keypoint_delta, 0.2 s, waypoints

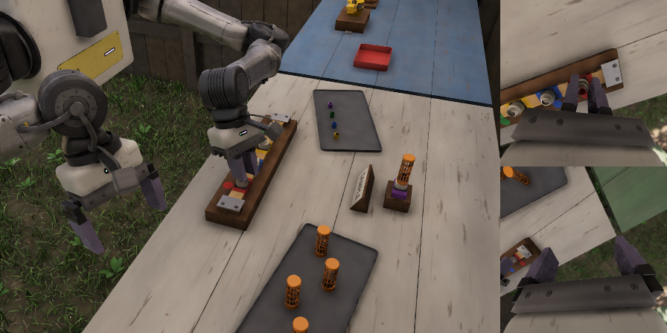R -173 424 406, 23 95 -20, -66 0 -75, 94. L -13 543 656, 21 95 -25, -76 0 -65, 18. Camera 628, 0 63 78, 100 0 0

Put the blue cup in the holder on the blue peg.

L502476502492500494508500506
